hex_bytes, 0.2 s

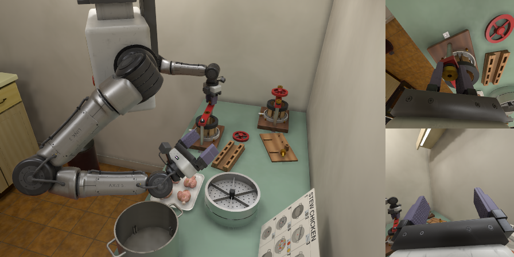R 31 500 698, 73 -49 48, 51 -9 -86, 94. L 105 747 1442, 0 100 0, 62 0 -78, 29. Base. Camera 1757, 0 54 84, 100 0 0

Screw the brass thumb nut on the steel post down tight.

8008008008008008000008008008008028009B1C18800800800
